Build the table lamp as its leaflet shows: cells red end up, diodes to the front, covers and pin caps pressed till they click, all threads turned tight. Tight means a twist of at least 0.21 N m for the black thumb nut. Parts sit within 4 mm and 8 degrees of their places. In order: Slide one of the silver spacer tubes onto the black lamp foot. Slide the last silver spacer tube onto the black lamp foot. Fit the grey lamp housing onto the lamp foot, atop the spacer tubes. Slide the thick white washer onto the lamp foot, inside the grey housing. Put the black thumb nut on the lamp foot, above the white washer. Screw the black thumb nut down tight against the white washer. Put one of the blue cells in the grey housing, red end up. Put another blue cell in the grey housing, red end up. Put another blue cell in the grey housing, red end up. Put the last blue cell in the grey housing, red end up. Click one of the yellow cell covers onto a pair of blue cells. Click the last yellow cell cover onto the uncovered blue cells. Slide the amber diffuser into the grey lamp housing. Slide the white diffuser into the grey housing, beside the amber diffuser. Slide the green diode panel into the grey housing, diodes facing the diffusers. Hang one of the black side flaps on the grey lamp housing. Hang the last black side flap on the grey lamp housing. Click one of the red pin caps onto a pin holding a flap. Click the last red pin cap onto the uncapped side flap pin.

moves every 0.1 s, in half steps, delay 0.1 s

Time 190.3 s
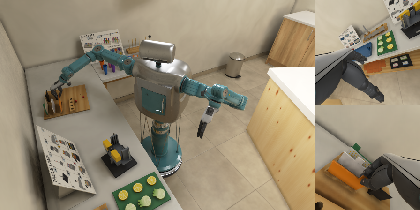C541 R314754562493600497406492468000t515537624i525550626m506552625e395688616 L570707439500600500550500587096t515512623i521394624m504394625e633701491

R512446483502498501500
R528442462501496498500
R548448432
R563456408498494499500
R573464397498492499500
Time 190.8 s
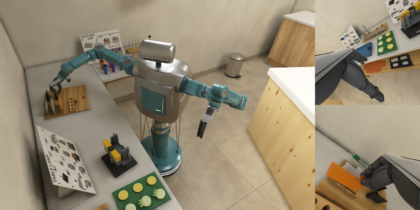C541 R323740549493600496407492465000t515537624i525550626m506552625e395687616 L570707439500600500550500587096t515512623i521394624m504394625e633701491

R577468392498494499500
R578470390498494499500
R578468390498492499500
R580468391499492497500
R582468395499494497500
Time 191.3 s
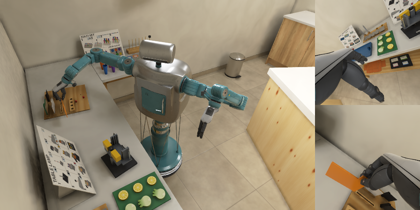C541 R342732522493600495409492460000t515537624i525550626m506552625e387691603 L570707439500600500550500587096t515512623i521394624m504394625e633701491

R585470398498494499500e471510417
R591470400498492499500e477504411
R594468404498492499500e481500406
R597468410498492499500
R600468413500492500500
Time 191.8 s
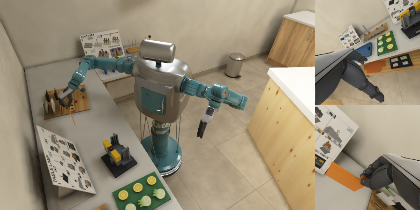C541 R365724496494600493411492454000t515537624i525550626m506552625e381693580 L570707439500600500550500587096t515512623i521394624m504394625e633701491

R605468418499492497500
R608468421499494497500
R612468426498494499500e519484390
R615470429498492499500e529476390
R617470434498492499500e537464398
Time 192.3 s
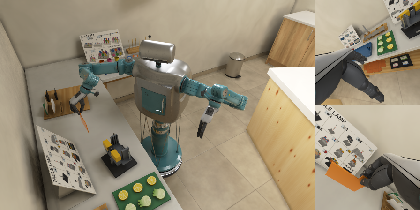C541 R394715474496600492414492449000t515537624i525550626m506552625e385690550 L570707439500600500550500587096t515512623i521394624m504394625e633701490

R619470440499492497500e543440410
R618468441498492499500e555414417
R618468441498494499500e566412422
R618468443498494499500e576422429
R611472449499494497500e576446433
